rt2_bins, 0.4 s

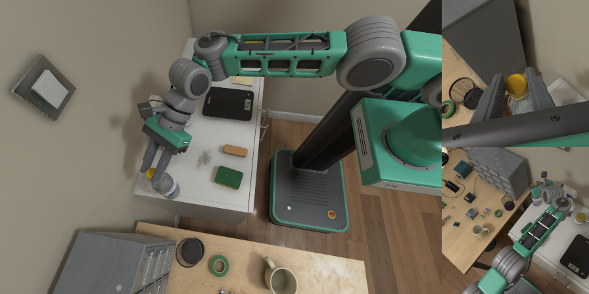R 267 -722 227, 68 -36 -64, -47 -88 0, 30. Camera 391 -507 706, -42 -8 -90, -16 99 -2

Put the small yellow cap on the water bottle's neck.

0 128 128 121 130 130 117 255
